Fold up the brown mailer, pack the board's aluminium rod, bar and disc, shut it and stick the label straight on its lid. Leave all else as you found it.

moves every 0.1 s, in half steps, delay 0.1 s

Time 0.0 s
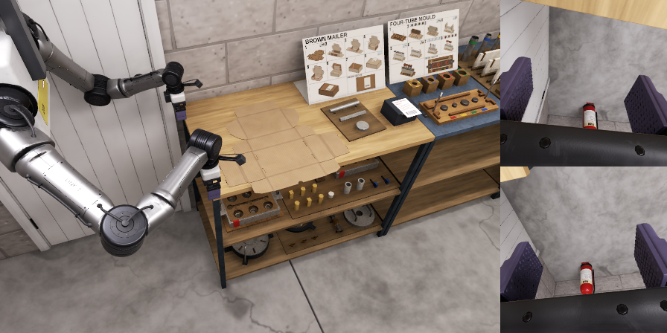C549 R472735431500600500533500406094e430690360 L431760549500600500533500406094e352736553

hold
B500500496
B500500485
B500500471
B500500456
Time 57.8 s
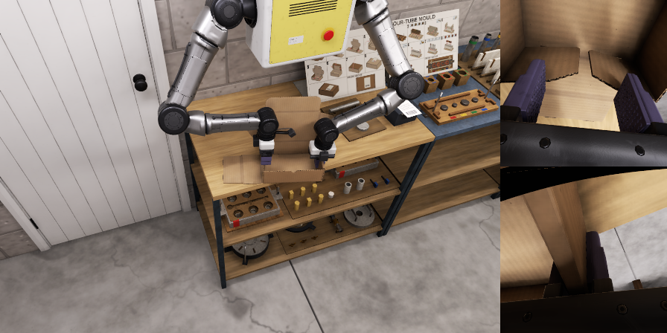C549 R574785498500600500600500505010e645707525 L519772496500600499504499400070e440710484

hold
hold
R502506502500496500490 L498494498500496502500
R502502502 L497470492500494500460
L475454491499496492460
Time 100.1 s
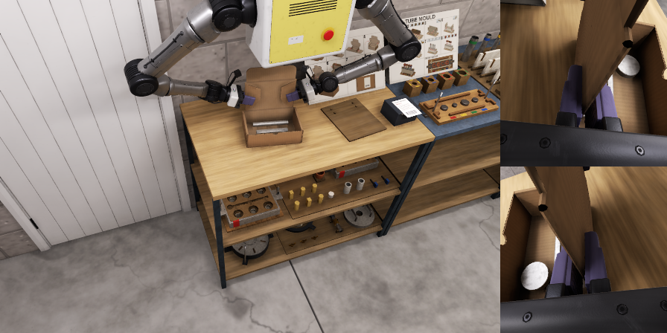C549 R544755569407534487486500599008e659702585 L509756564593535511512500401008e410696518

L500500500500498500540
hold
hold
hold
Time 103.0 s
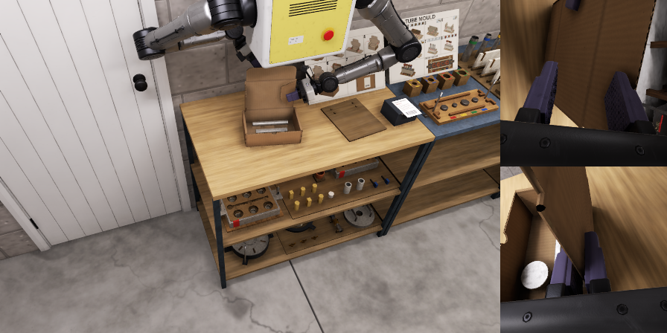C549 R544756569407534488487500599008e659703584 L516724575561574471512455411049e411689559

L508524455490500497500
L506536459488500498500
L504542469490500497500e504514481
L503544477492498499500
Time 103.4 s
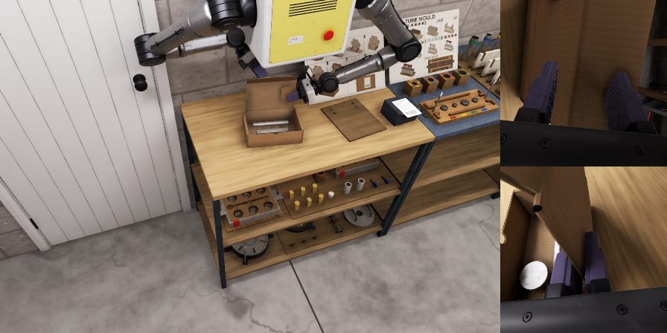C549 R544756568407534487485498599008e659702585 L518728566562570465511448415050e412692554

L502544486492498499500
L503542490494500499500
L501530492496500501500
L499516496
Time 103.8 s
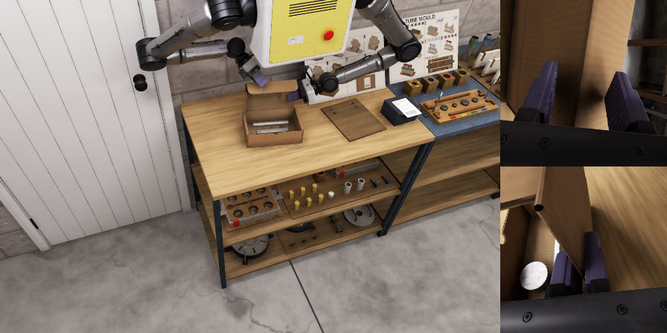C549 R544756568407534487485499599008e659703585 L518736562563567461511442419050e413695552

hold
hold
R500500500500500500500
hold
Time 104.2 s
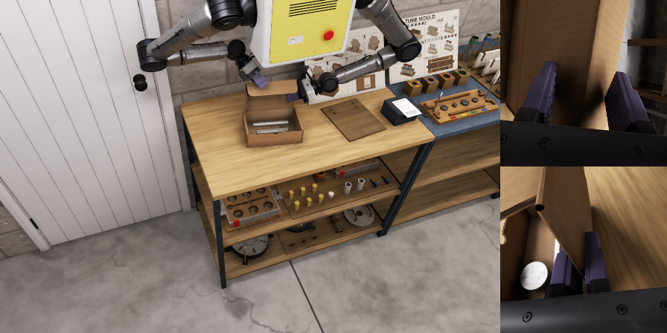C549 R544756569407534487485499599008e659703585 L518737562563567461511442419050e413695552

hold
hold
R500500500498502500540
R500500500498502500540
R500500500498502500540
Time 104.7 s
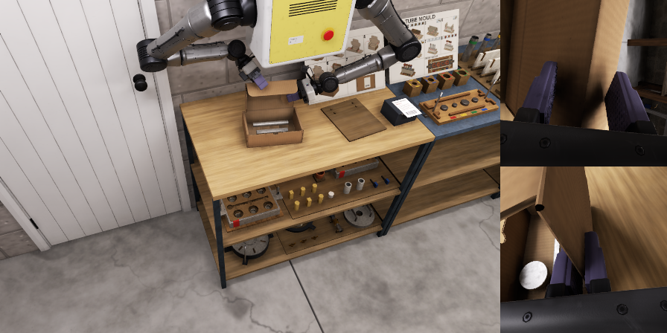C549 R544756568407534486485498599008e659703585 L518738562563567461511442419050e414696552

R500500500498502500540
R498500502498500500535
hold
L498504502
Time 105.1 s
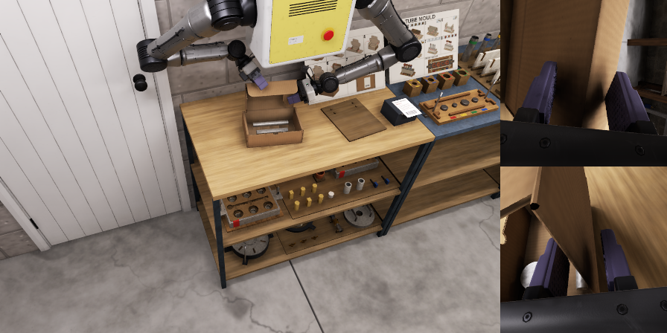C549 R544756568407534486485499599040e659703585 L518738562563567461511442419051e414696551

hold
R500500498
R519498504499502496500
R546494512501498494500
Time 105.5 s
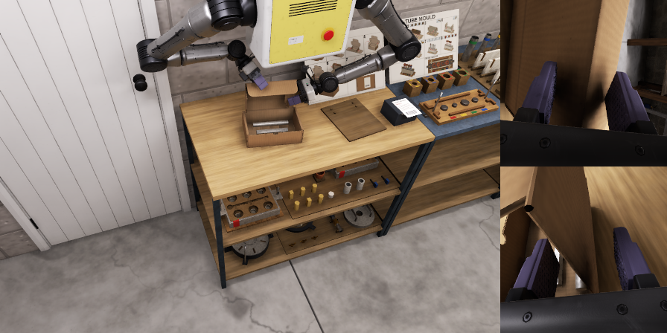C549 R544756569407534486485499599057e659702586 L518738562563567461511442419051e414696551

R573494514502494488500
R585496515504492481474
R596502507498492468500
R606506506490496453500
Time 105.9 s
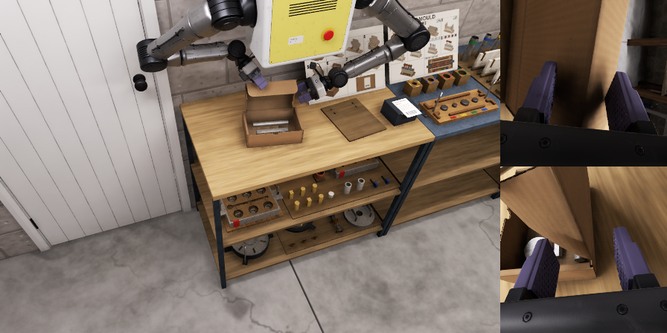C549 R558755571411542484482499598057e667691590 L518738562563567461511442419051e414696551

R609510501486498441500 L499508494512498496500
R608512495485500431500 L499514480531492490500
R603512488492500426500 L500518468542488484500
R605514486506500426500 L501516460546490482500
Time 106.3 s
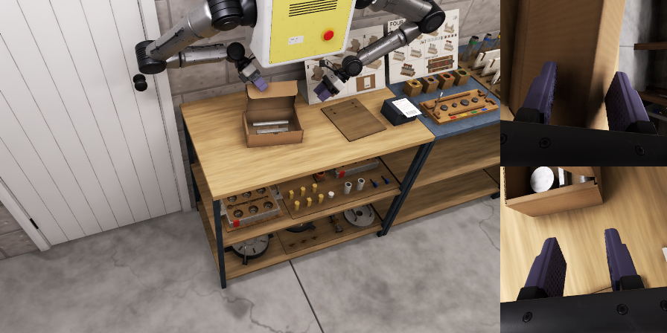C549 R581756572436573477483516597037e676674594 L519739560566568469512450414050e412696546

R597516487521498429500 L500518458547494490500
R587516488531498429500 L500524456550496497500
R579514487537498432500 L502530457550500509500
R578512483544498436500 L505532459545502520500
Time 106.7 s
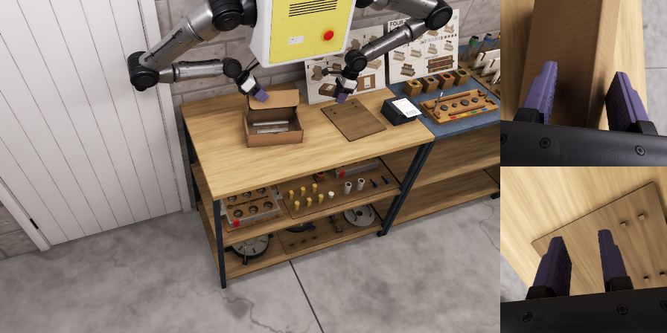C549 R602759569482598487490511599031e678671590 L519742551573568496513479403050e409696527

R588508476550498449500 L508534467538500529500
R598506466552498467500 L506534471533498536500
R609502457556496484500 L507534477530496540500
R606498447561494500500e514480458 L505536479530494540500
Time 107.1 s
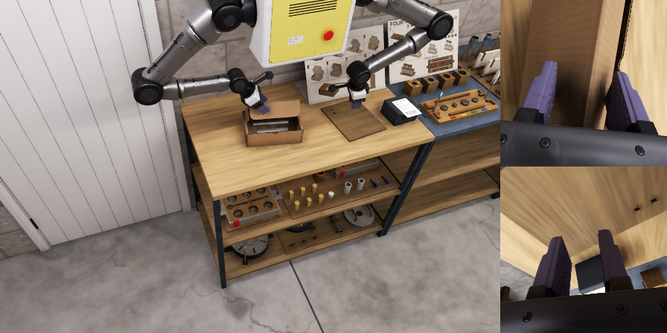C549 R621761564519596521489481597031e678676580 L521749543559579516514510401051e416702511

R601494440566492509500 L505538481529492538500
R599492438568492513500 L504540483527490539500
R601488442566492513500 L504538485527488537500
R606488451564492511500 L504536487526488531500
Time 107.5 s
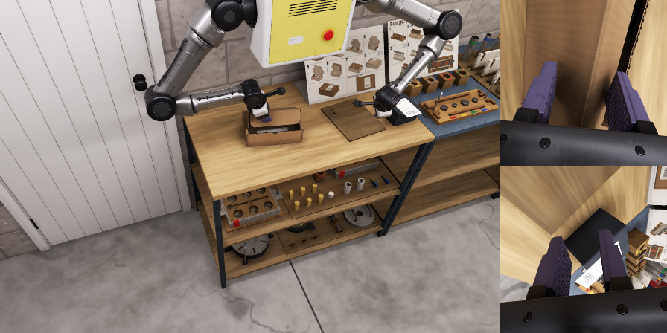C549 R643760552514576564486438577031e681674569 L522756539532587537513535407051e428710499

R609496473556488513500 L503534490524490525500
R611506497542482512500 L501532492523492521511
R603520516528474512500 L501526492510496513500
R586532521516468514500 L502520486490498503500
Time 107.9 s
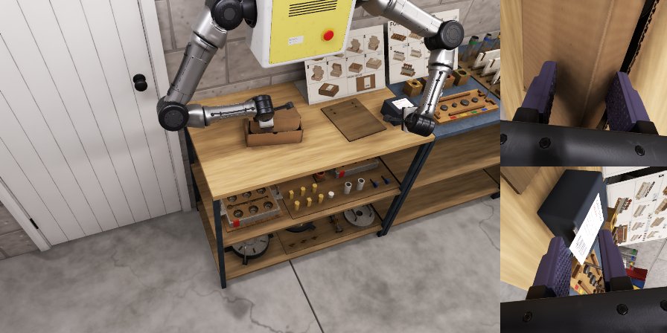C549 R667759546499545590488411544031e679678558 L522763537512583555512554417051e438714492

R573540520510464513500 L502516482475500497500e500504512
R561538518503468510500 L502514484467500494500
R549534518501474508500 L501514490463500495500
R530522512501484504500 L499514494463500495500
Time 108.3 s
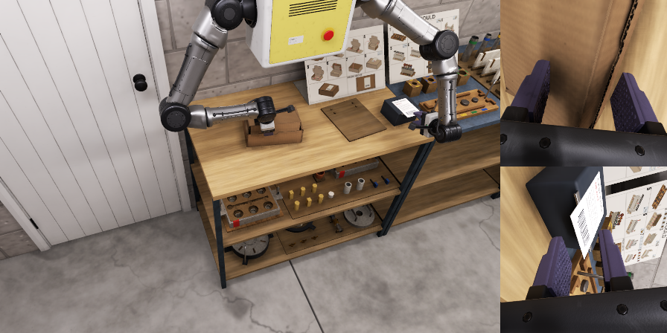C549 R683766549472535589488406533031e675685553 L523766534511590543513542410062e439715493

R511510505 L499512496463500495500
L500510498463500495500
L502510498463500495500
L502512498463500495500
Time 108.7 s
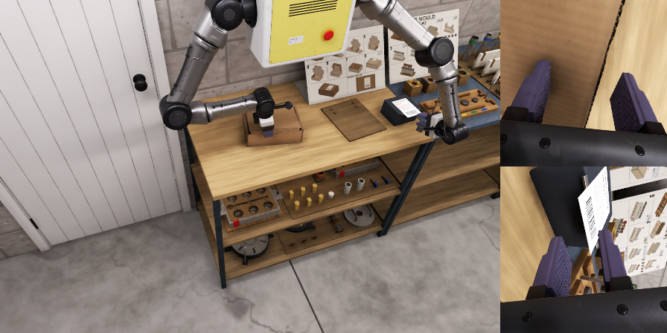C549 R687768551464534587488406532031e672688550 L523769532515597517514515402062e439716498

L500510500465500495500
L500506502477500495500
hold
L500508500498500500500
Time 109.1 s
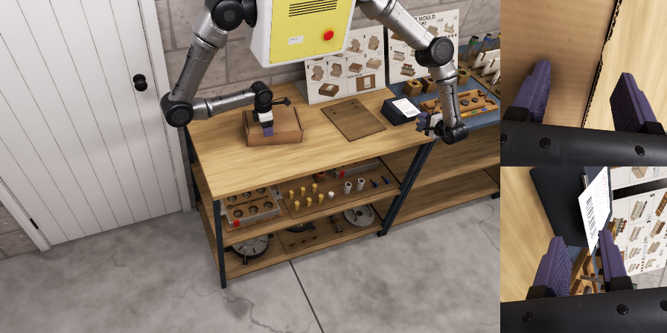C549 R687768551465534587488406532031e672688550 L523770532518598494514492401062e439718503

hold
R500500502 L500504500498500500460
R494508515 L500486500498500498460
R488514530 L501464504500500498460
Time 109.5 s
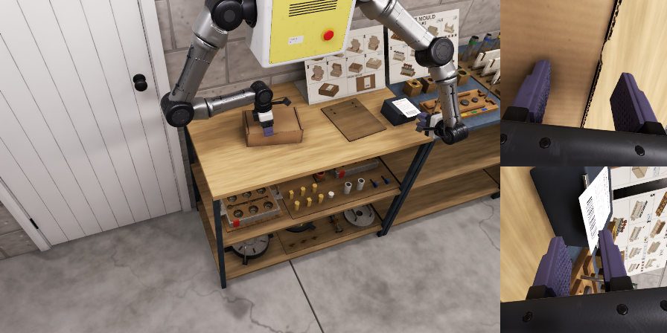C549 R687769551465534587488406532031e672688550 L523770532518598494514491401062e440718503

R485514536 L501450520502500500460
R488508532500500500470 L502448542504500501460
R490504532 L501458566506500501460
R490502528 L501472583508500501500
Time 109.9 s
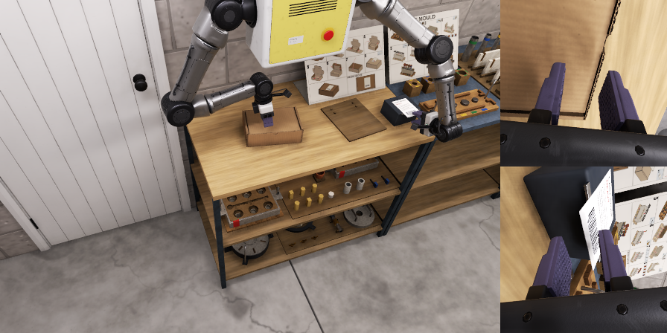C549 R684771558465534587488406532031e673688555 L523760536518598495514492401032e440719506

R492500517 L501486583510500501500
R497496506 L502494570508500501500
R498494500 L500498542504500501500
R500490500
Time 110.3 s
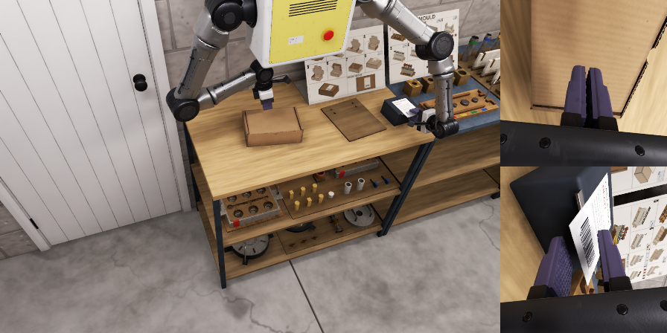C549 R683771562465534587488406532025e674687558 L523756553517598501514498401000e443723516

R502484498
R505476493
R508468483
R512460472e511478509
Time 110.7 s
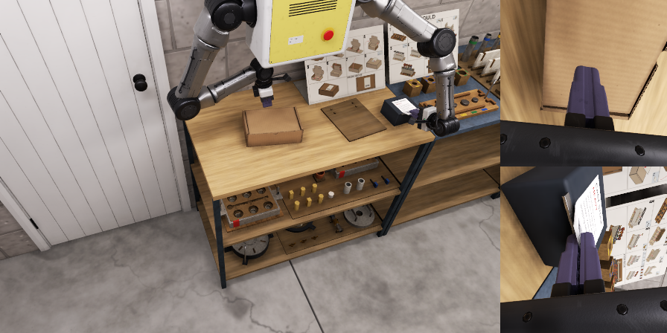C549 R683768562465534587488406531000e676684560 L523756555517599502514499401000e443723518

R507458477
R498462482
R463468483500502500500
R419474485500504500500
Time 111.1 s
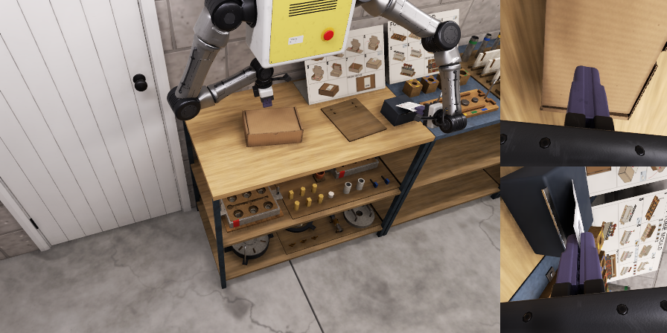C549 R684759557465534587487406532000e679679561 L523756555517599502514499401000e443723517

R389482489500504502500
R381486488500504502500
R377492488500506500500
R377494488500506500500
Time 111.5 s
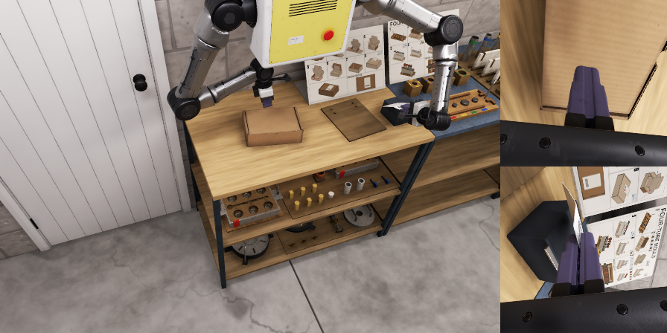C549 R663755554468534588489406533000e680676565 L523756555517599502514499401000e443723517

R375496487502504502500
R375500487502504502500
R375502489500504500500e474546475
R375500489500504500500e470550474
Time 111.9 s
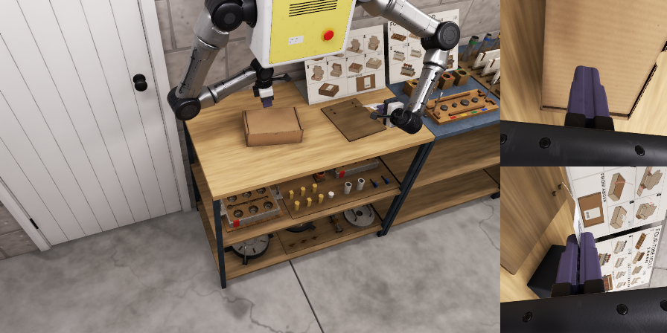C549 R637754551473534590490406533000e677681561 L523756555517599502514499401000e443723518

R377500486500504500500
R377502486500506500500
R377502486500506502500
R377500486500504502500
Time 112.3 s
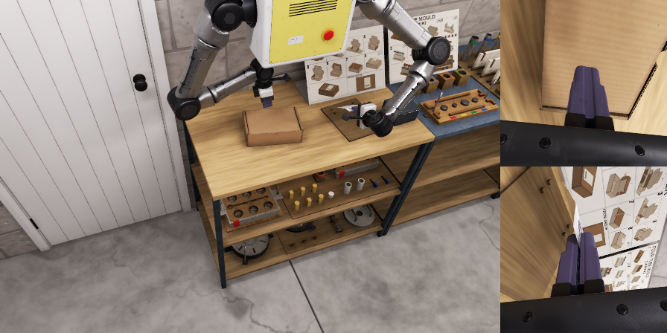C549 R611754548477534591491406533000e670692554 L523756555517599501514499401000e443723518

R377500486500504500500e436562456
R377502488500506500500
R377504488500506500500
R379504486500504500500
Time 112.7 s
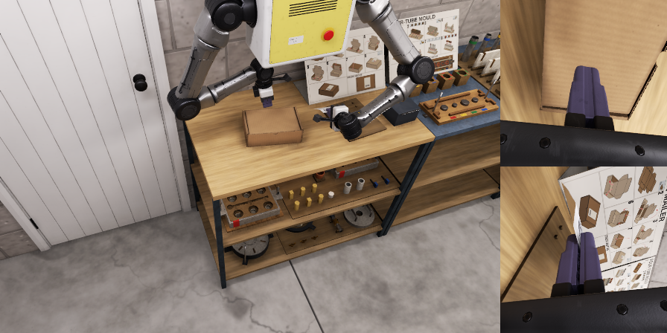C549 R584754546481534592493406533000e656705543 L523756555517599502514499401000e443723518

R379504488500504500500
R379506488500506500500e400546461
R379506486498506500500
R381508488498504502500
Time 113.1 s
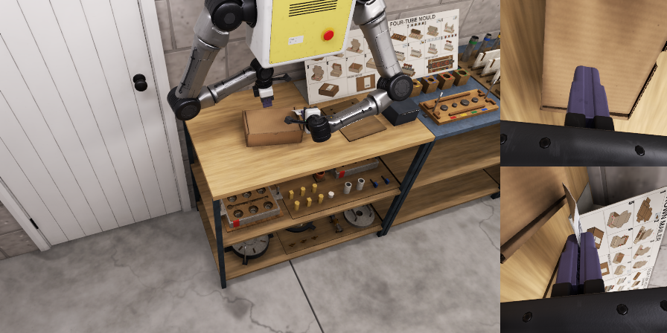C549 R558755543485534593494406533000e636716533 L523756555517599501514499401000e443723518

R402506489500504500500
R426504494
R461502495
R488502498
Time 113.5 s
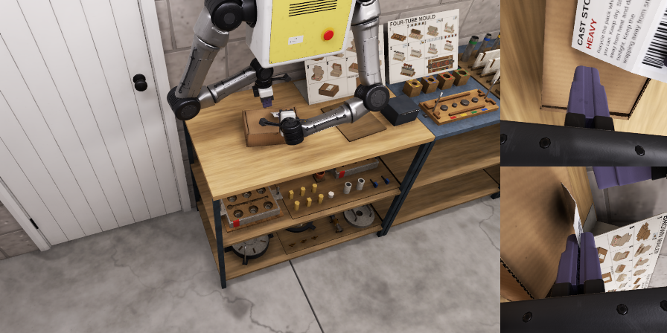C549 R536756541488534593495406534000e616721526 L523756555517599501514499401000e443723517

hold
hold
R500512500 L515508506499500510500
R500526498 L530516512498502518500
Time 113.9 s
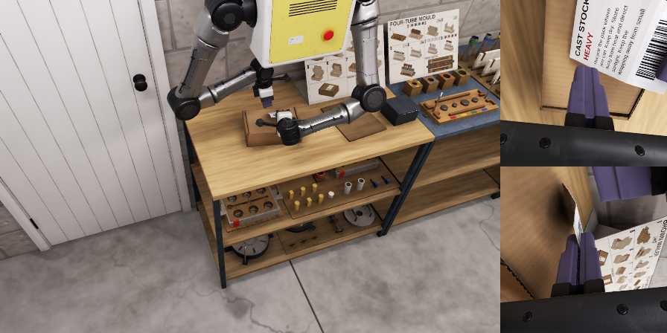C549 R535756540487534593495406534000e615721525 L523756555517599502514499401000e443723517

R500532500500502500500 L537522517497502521500e560526540
R498530498 L530526514497500521500
R498530498 L521530509498500514500
R500528498 L517530504
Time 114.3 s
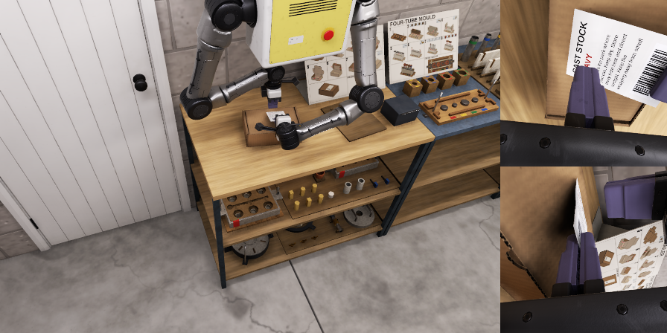C549 R534762540488534593496406534000e612722526 L529761558503600500513499401000e455728524

R498518498 L506528503500500502500
L504524501
L504524499
R500500500 L502524500
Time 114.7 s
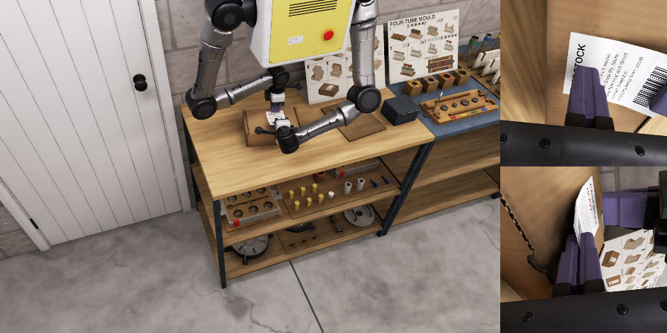C549 R534766540488534593496406534000e610722526 L532767559500600499513499401000e458729525

L502522500
R500500500500500500512 L502522500
R500496500
R500494498 L502516500
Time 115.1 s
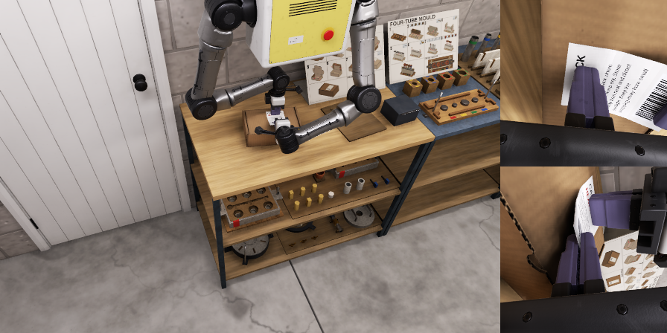C549 R534766540488534593496406534000e611722526 L532770559500600500513500401000e458729525

R501492496
R501490492
R503488479
R506486469 L502514498
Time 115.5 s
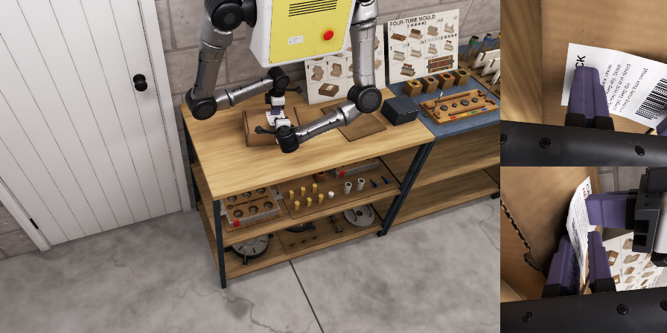C549 R534765539488534593496406534013e611722525 L532770559500600500513500401000e458729525

R517482461e506492485 L501498494
R529478464500500500540e522488485 L504482485
R551476473500500500540e547476477 L506478467
R570478482500500500540e566468481 L506488453
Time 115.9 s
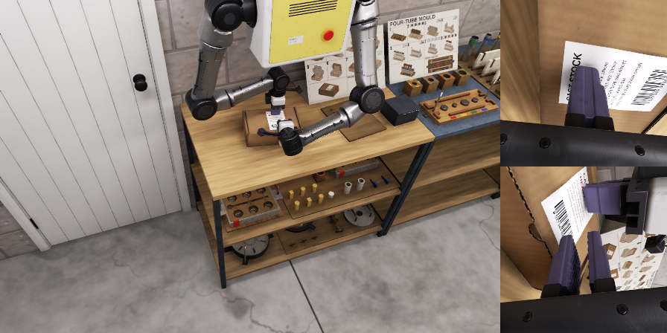C549 R538761532488534593496406534013e613720522 L532769557500600500513500401000e458729524

R586480492500500500540 L507504461
R591480502500500500534 L503516479
R594482509 L501524492
R590486512e580460507 L499526494
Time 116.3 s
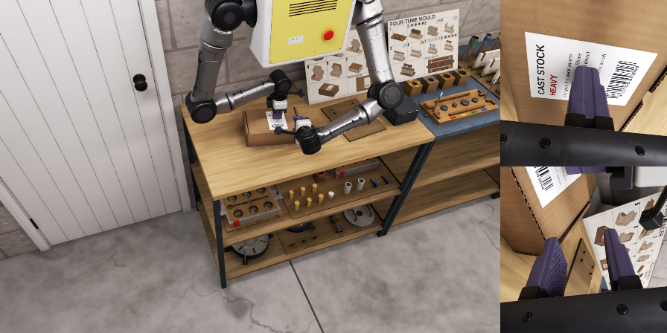C549 R555757530488535593496406535045e629713521 L534769550500600500513500401000e458728519

R577492516e567460503 L500516498
R563494516e550474511 L500512498
R534496510 L501496494
R512500502 L502480486
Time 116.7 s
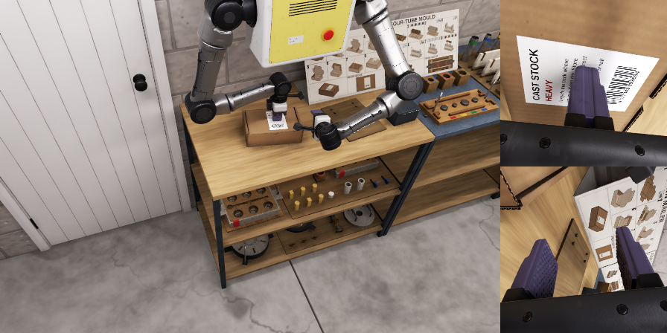C549 R571754533488535593496406535061e644706524 L534771549500600500513500401000e458728519

L504476467
L504488455
L505504459
L503516477
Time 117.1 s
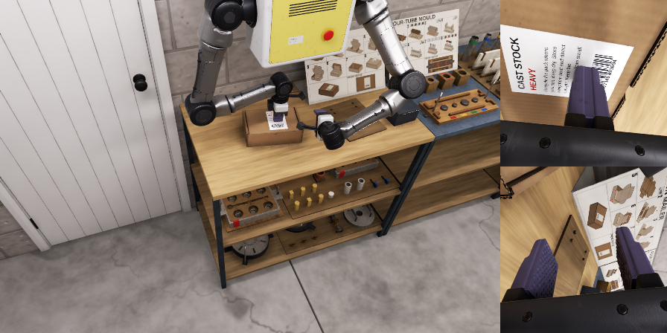C549 R573754533488535593496406534061e645706524 L534767543500600499513499401000e458728515

L503524490
L501524496
L500516498
L498506500
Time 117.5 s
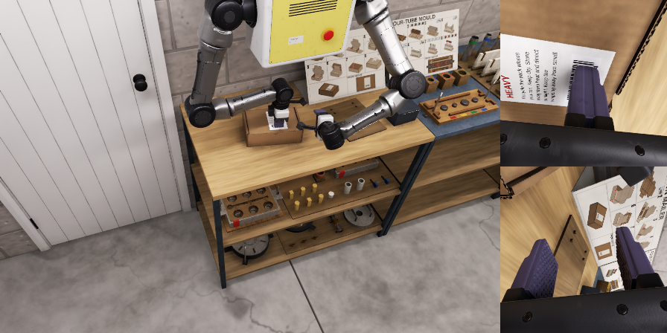C549 R573754533488535593496406534061e645706524 L535771540500600500513500401000e458728513

L498484500
L494458501500500500540
L464450501501500494540
L429462500501500490540
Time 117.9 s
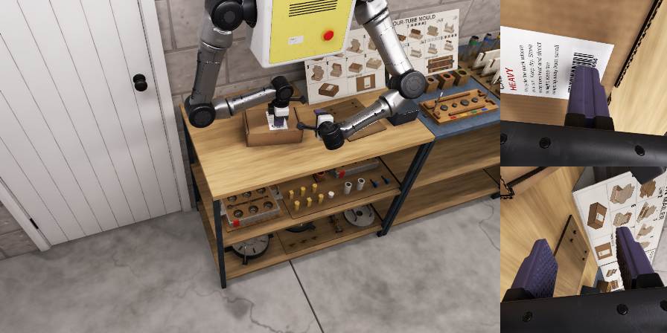C549 R573754533488535593496406534061e645706524 L534767540500600500513500401000e458728513

L403478497500500488540
L395490498502500486540
L393496498502500484540
L393496500502500484540e377404484
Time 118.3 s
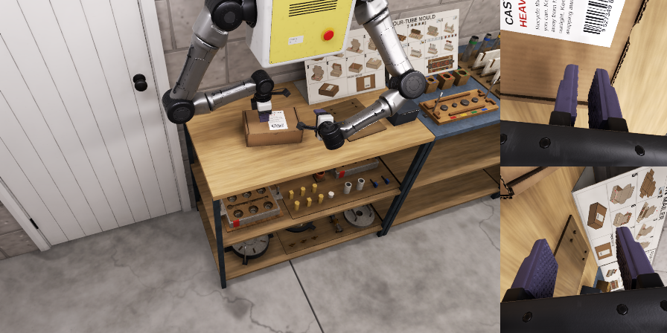C549 R573754533488535593496406534061e645706524 L516761539509600500513499401019e436718509

L407498499502500486532
L427498498503500490500
L461500497501500494500
L486500500
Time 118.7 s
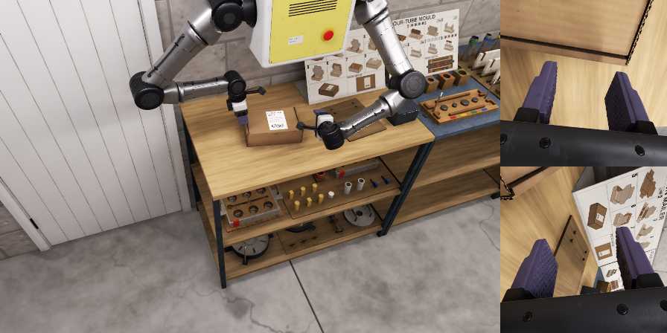C549 R573754533488535593496406534061e645706524 L496761539519598502513500401055e414699505

hold
hold
hold
hold
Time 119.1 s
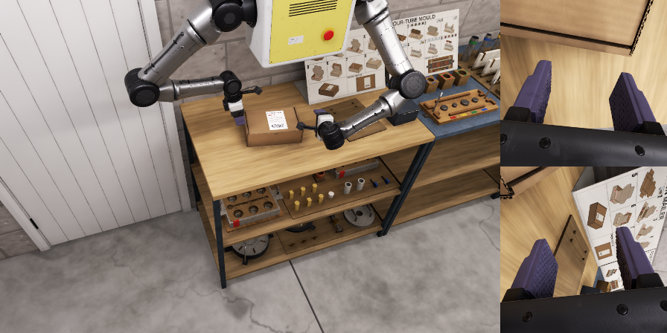C549 R573754533488535593496406534061e645706524 L494761539520598502513499401060e413697505

hold
hold
hold
hold
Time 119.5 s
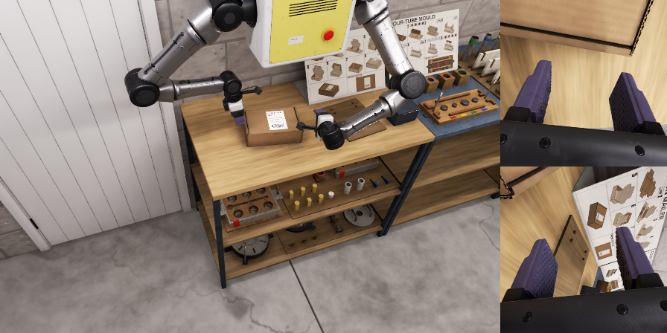C549 R573754533488535593496406534061e645706524 L494761539520598502513499401060e413697505

hold
hold
hold
hold
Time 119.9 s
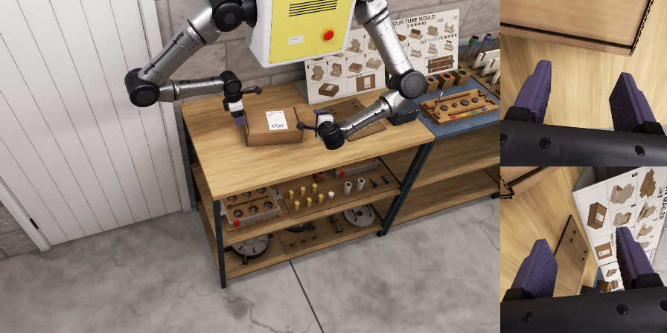C549 R573754533488535593496406534061e645706524 L494761539520598502513499401060e413697505

done
